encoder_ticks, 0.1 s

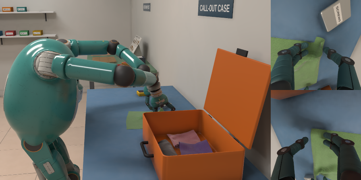R joints 88 45 -83 87 -114 66 68, 589 -124 841, 35 -1 -94, -94 1 -35, 40, tips 0 -30 145, 12 28 146, -12 28 147. L joints 95 42 -93 85 -108 60 72, 590 101 840, 35 0 -94, 94 1 35, 41, tips 0 30 146, 12 -28 147, -12 -28 146. Torso joints 466. Base. Camera 215 -1559 1419, 14 95 -27, 99 -15 -1
3050,2561,1103,3038,752,2803,2825,40,0,-30,145,12,28,146,-12,28,147,3131,2530,989,3016,814,2732,2863,41,0,30,146,12,-28,147,-12,-28,146,466,0,0,2048

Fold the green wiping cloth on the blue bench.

3052,2558,1104,3028,756,2802,2817,41,0,-30,145,12,28,146,-12,28,146,3133,2528,991,3009,818,2732,2857,41,0,30,146,12,-29,147,-12,-28,146,466,0,0,2048
